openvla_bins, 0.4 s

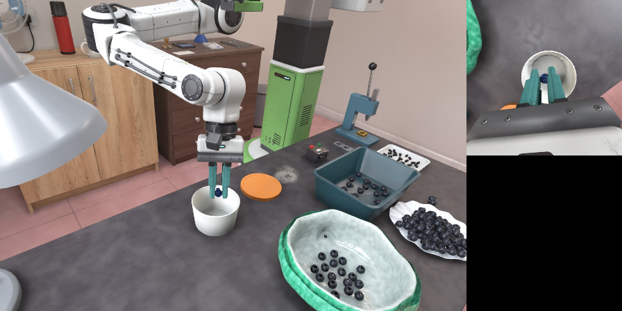R -32 79 639, -5 96 26, -100 -3 -9, 16. Camera 509, 7 -85 -52

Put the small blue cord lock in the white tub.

126 126 132 126 132 130 38
